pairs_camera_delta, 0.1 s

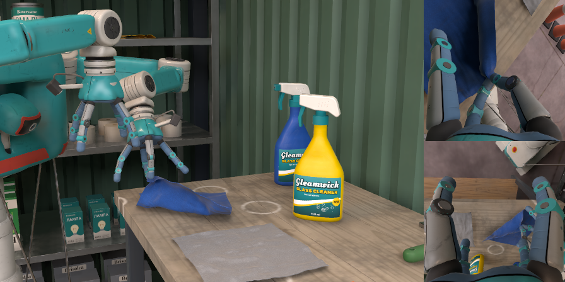R -213 -4 1015, 1 98 21, 38 -19 90, 126, tips 0 -73 123, 72 0 123, 0 72 123, -72 0 123. L -139 76 1167, 18 95 -27, 30 -31 -90, 0, tips 0 0 122, 83 0 119, 0 -9 125, -75 0 121. Camera 1278, -1 -98 -21

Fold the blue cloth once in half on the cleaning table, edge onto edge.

R: position x=+0 y=+0 z=+0 rotation rx=+0.0 ry=+0.0 rz=-0.1 | L: position x=-3 y=+2 z=+8 rotation rx=-0.5 ry=+0.0 rz=-0.1 thumb thumb_x=+0 thumb_y=-23 thumb_z=-19 index index_x=+3 index_y=+0 index_z=-2 middle middle_x=+0 middle_y=+36 middle_z=-31 ring ring_x=+0 ring_y=+0 ring_z=+0
